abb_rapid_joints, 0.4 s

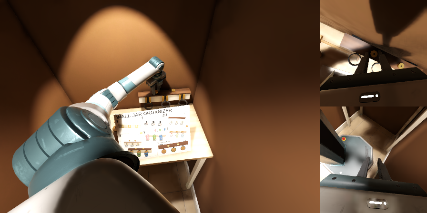R joints -25 41 -39 101 -131 28 -63, 188 -175 701, 18 56 -81, 98 -17 10, 30. L joints 26 52 -11 82 39 -93 88, 594 653 1011, 16 23 -96, 99 -3 16, 35. Torso joints 924. Base. Head 48 46. Camera 106 61 1651, 46 52 -72, 75 -66 0
T_ROB_R: MoveAbsJ [-24.8,40.8,-39.1,101.3,-131.5,27.7,-63.5], vmax, fine, tool0;
T_ROB_R: g_MoveTo 30.1;
T_ROB_L: MoveAbsJ [25.7,51.6,-11.0,82.1,39.2,-92.6,88.3], vmax, fine, tool0;
T_ROB_L: g_MoveTo 35.1;
Set_torso [924.4];
Set_base [0.0,0.0,0.0];
Set_head [48.3,45.9];

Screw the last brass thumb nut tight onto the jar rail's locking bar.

T_ROB_L: MoveAbsJ [25.8,51.6,-11.0,82.0,39.2,-92.6,88.3], vmax, fine, tool0;
T_ROB_L: g_MoveTo 20.5;
Set_base [0.0,0.1,0.0];
